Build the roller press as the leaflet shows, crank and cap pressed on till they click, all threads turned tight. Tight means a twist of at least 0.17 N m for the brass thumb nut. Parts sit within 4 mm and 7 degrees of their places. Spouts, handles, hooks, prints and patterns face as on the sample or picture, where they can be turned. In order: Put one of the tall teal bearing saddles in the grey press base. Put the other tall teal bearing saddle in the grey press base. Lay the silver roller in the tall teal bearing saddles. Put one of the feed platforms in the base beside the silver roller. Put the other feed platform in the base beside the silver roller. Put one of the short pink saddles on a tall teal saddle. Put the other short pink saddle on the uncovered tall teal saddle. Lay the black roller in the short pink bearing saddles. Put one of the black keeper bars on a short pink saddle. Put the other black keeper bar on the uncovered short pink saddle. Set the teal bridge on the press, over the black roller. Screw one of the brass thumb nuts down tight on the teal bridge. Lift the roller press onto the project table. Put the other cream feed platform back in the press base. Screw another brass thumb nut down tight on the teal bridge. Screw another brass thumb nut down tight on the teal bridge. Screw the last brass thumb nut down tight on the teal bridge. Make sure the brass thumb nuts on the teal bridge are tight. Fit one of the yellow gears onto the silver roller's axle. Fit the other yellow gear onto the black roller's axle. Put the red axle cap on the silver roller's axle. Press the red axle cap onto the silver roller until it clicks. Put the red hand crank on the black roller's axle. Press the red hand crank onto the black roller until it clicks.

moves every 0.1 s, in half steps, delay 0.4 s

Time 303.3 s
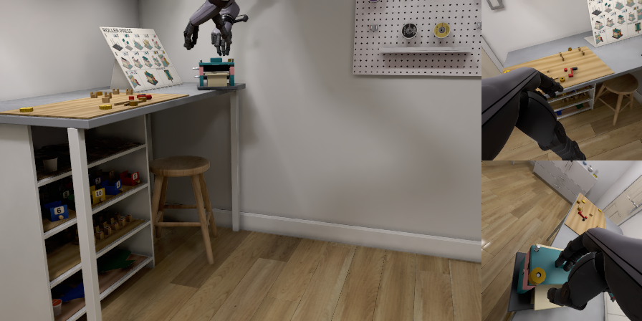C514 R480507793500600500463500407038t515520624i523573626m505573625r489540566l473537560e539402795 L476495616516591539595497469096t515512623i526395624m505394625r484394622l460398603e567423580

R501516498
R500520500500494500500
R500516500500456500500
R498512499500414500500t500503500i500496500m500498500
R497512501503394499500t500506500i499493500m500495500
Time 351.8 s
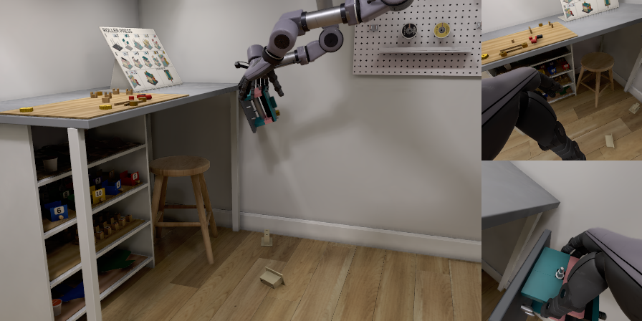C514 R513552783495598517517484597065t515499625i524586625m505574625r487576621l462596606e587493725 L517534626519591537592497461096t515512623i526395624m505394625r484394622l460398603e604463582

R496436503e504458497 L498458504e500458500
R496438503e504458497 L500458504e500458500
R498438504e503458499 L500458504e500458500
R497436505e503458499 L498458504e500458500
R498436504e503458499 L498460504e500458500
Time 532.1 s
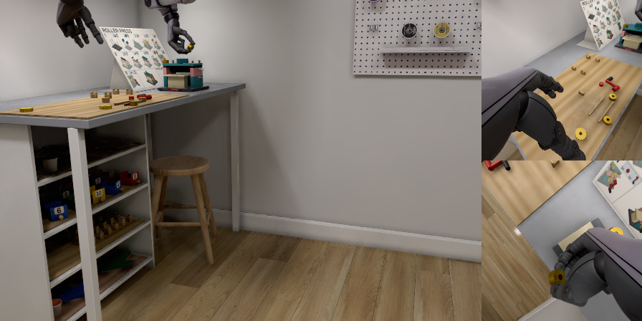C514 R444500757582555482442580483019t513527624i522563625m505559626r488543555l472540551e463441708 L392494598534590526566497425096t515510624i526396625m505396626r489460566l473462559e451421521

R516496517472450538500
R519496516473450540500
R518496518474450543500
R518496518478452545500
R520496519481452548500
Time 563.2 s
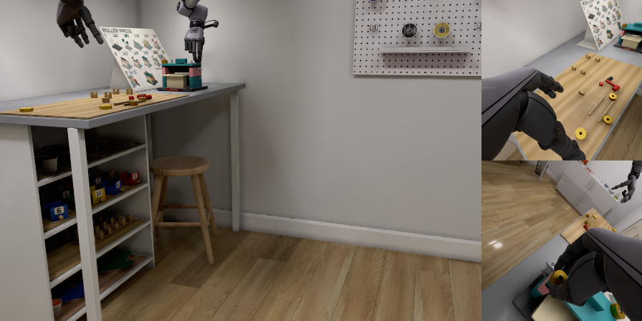C514 R453513770500600499490499401022t515527625i522563626m505564626r489540566l473538559e468428727 L392494598534590526566497425096t515510624i526396625m505396626r489460566l473462559e451421521

R499500502501620503500m500492497r500500497l500500498
R499500502501622503500r500500497l500500498
R499500502501616503500
R503500499501606503500r500501497l500501498
R503500499501594503500
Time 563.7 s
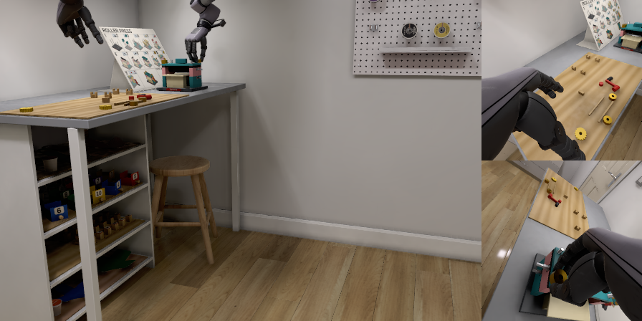C514 R452513770501600501428502430019t515528624i522562625m505563625r489540562l473538556e490431723 L392494598534590526566496425096t515510624i526396625m505396626r489460566l473462559e451421521

R503502499501588503500
R503502499502586501500t503515496r500501498l500501498
R503500499502582501500
R503500499504582502500
R503500499502586501500
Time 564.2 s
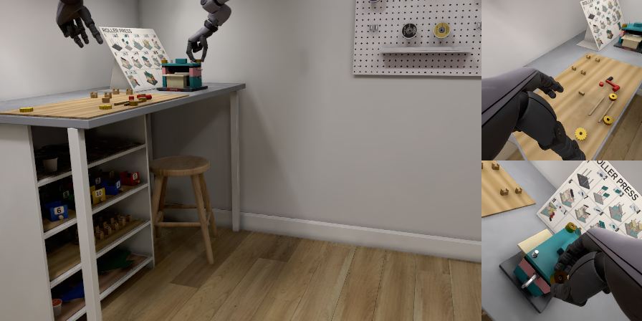C514 R452513770501600500402501519019t514528624i522562625m505563625r488541558l473539553e518429711 L391494598534590526566496425096t515510624i526396625m505396626r489460566l473462559e451421521

R501500498503592499500
R502500501503602499500
R502500501501612498500
R502500501501620498500
R501500498501620498500
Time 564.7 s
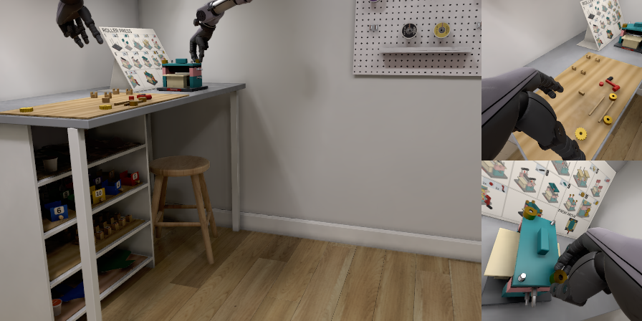C514 R452513770499600499444500583019t514528624i522562626m505564625r488542556l472540551e519437695 L392494598534591526566496425096t515510624i526396625m505396626r489460566l473462559e451421521

R501500498501622498500
R501500498501618498500
R498500499499618497500
R498500499499622497500t502512497i499492498m500494498r500501500l500501500
R498500499498620499500t501504499i500497499m500498499
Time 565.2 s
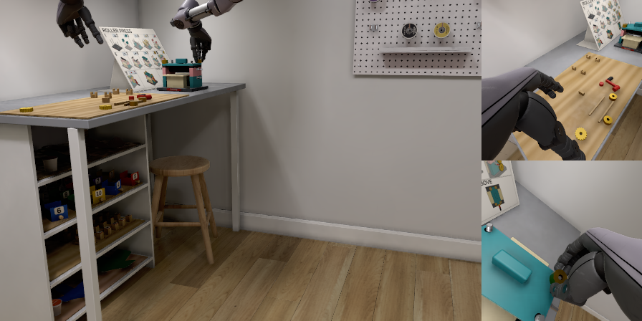C514 R452513770498600500544501590019t515528624i522562626m505563625r488542556l472540551e498448686 L392494598534591526566497425096t515510624i526396625m505396626r489460566l473462559e451421521

R496498498498614499500t500499500i500501500m500500499r500499500l500499500
R496498498496574498500m500500499r500499500l500499500
R496498498498530499500t500499500m500500499
R499500497498506499500t500498500i500500499m500499500
Rt500497500i500501499m500501500
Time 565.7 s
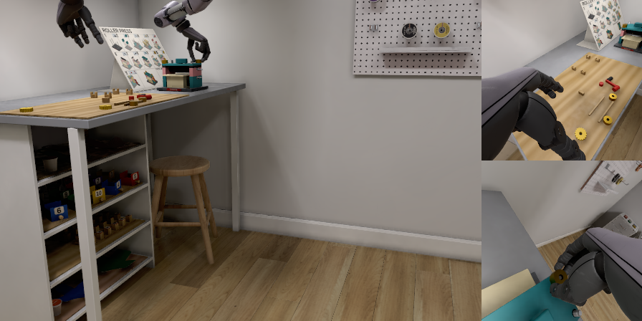C514 R452513770499600501600501503021t515528624i522563626m505564625r488543556l472540551e472446699 L392494598534591526566497425096t515510624i526396625m505396626r489460566l473462559e451421521

Rt500494500i501507499m500506500r500499502l500499502
Rt500493500i501510500m500509500r500499505l500499504
Rt500496500i501507500m500506500r500500507l500498505
R500498500500496500500i500502500m500502500r500499506l500499505
R500494500500460500500r500499505l500500504
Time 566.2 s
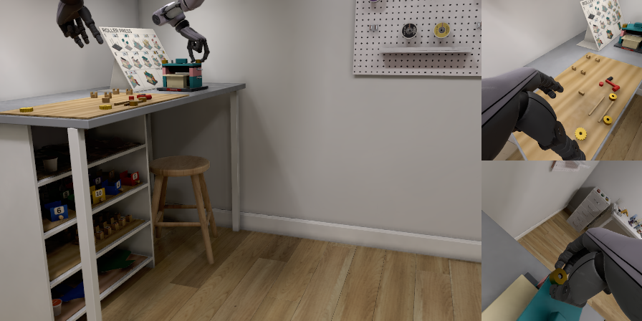C514 R452513770500600501598500480026t515525624i522567625m505567625r488542556l472539551e465443706 L392494598534590526566497425096t515510624i526396625m505396626r489460566l473462559e451421521

R500490500500418500500
R502494496498396499500
R501498498500392500500l500500501
R500500500500390500500
R500500500502392501500
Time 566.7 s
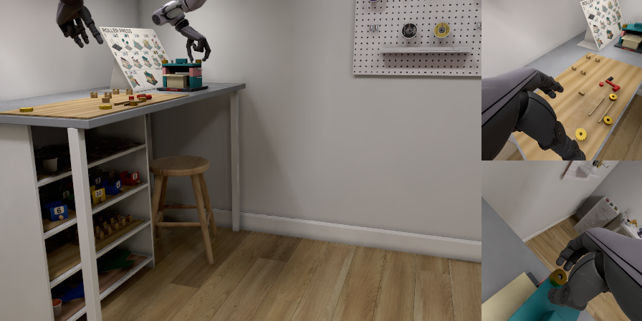C514 R452512770500600500600500500038t514520624i523574625m505574625r489540565l473538558e467444704 L391494598534590526566497425096t515510624i526396625m505396626r489460566l473462559e451421521

R500500500502392501500
R502500501502390501500
R500498500499392502500
R500498500499390502500
R500500500501388503500
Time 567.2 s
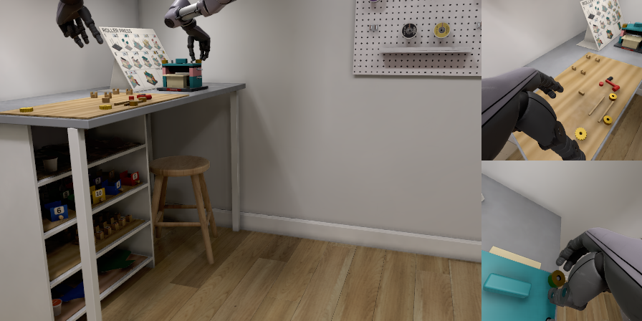C514 R452511770500600499555500584038t514520624i523574625m505574625r489540566l473538560e488450689 L391494598534590526566496425096t515510624i526396625m505396626r489460566l473462559e451421521

R500500500501392503500
R501498503499402502500
R501496503498412504500
R501498503498414504500
R501500503497418501500
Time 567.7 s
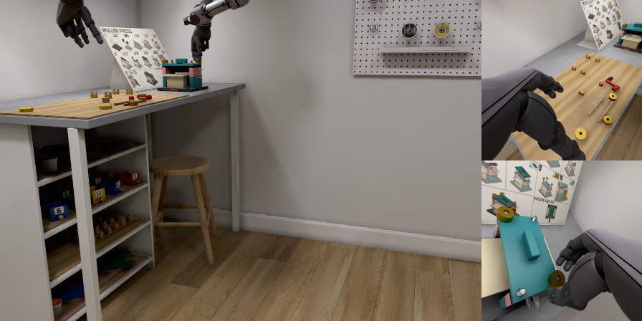C514 R452512769501600500458501591038t514520624i523574625m505574625r489540566l473538560e514442689 L392494598534590526566496425096t515510624i526396625m505396626r489460566l473462559e451421521

R499498502497416501500
R499496502497412501500
R499496502499406502500
R496500503499398502500t501503500i500497500m500497500
R497506501497396501500t501504500i500496500m500496500
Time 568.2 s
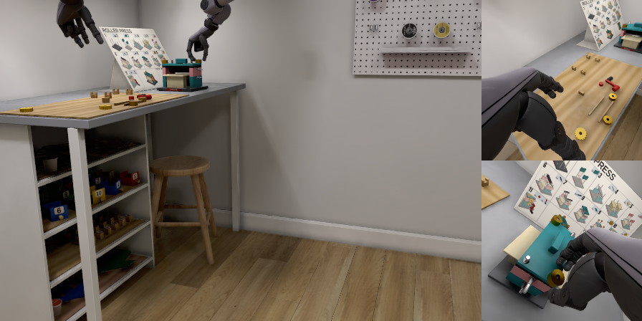C514 R452512770501600500405501532038t514520624i523574625m505574625r489540566l473538560e522430705 L392494598534590526566497425096t515510624i526396625m505396626r489460566l473462559e451421521

R495506497496416500500t500504500i500496500m500496500
R496502498497458501500t500504500i500496500m500496500
R501500498498488499500t500503500i500496500m500496500
Rt500503500i500496500m500496500
Rt500503500i500496500m500496500
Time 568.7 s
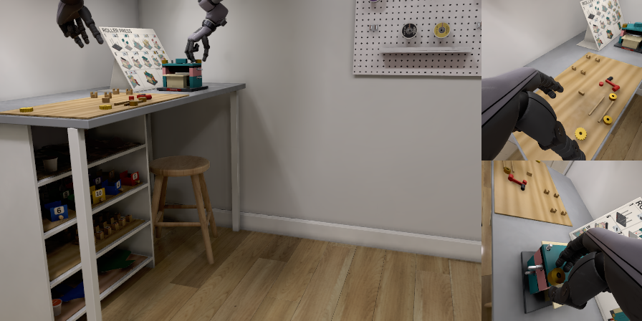C514 R452513770500600501415500447032t515523624i523571625m505570625r489540566l473538560e505430719 L391494598534591526566497425096t515510624i526396625m505396626r489460566l473462559e451421521

Rt500504500i500496500m500496500
Rt500499500i500501500m500496500
Ri500501500m500495500
Rt500502500i500499500m500500499
R500500500500508500500t501516496i499492498m500495497r500500499l500500498
